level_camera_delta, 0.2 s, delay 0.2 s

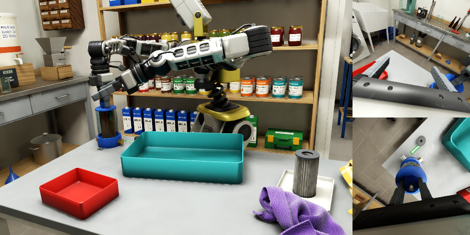R -293 250 1093, 0 100 0, 62 0 -78, 34. L -245 166 882, -92 39 -3, -3 0 100, 110. Base. Camera 421, -1 28 96, 100 5 0

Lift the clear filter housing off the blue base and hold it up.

R500483500500500500466 L500500500 B500500500
